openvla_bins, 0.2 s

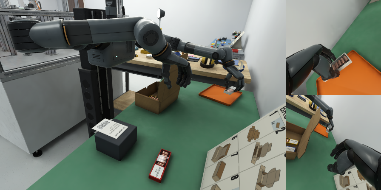R 121 -44 593, 10 87 49, 90 -28 33, 28, tips 17 24 124, 26 69 125, 6 69 125, -15 69 121. L 549 -42 970, -4 89 45, -64 -36 67, 35, tips 17 -22 124, 26 -74 125, 6 -73 125, -15 -69 121. Base. Camera 1275, 3 -90 -44

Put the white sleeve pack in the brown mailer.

128 128 128 128 128 128 76 128 128 128 128 128 128 128 128 128 128 128 128 122 114 124 123 137 141 55 128 128 128 128 128 128 128 128 128 128 128 128 128 128 128
